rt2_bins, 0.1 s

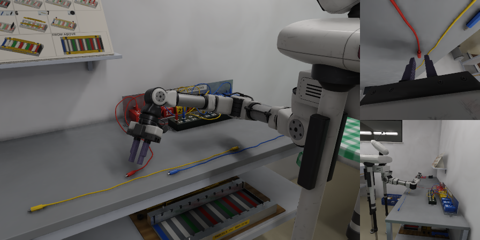R 582 408 45, -28 50 -82, -87 -49 0, 24. Base. Camera -209 723 511, 79 -49 -36, -52 -85 0

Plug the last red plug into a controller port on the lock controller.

0 126 131 123 128 128 128 200 128 128 128
